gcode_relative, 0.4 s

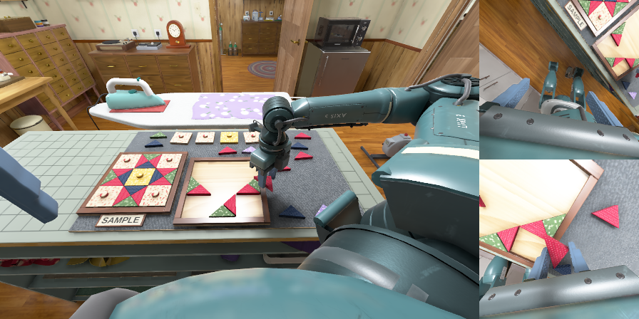R 329 -310 74, 0 0 -100, 16 -99 0, 36. L 269 105 332, 0 0 -100, 0 -100 0, 110. Base. Head -35 43. Camera 97 -48 470, 60 -42 -68, -58 -82 0

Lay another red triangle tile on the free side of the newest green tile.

T1 G91 G1 X35.3 Y113.3 Z-3.4 A0.2 B-0.1 C-28.4 S33.2
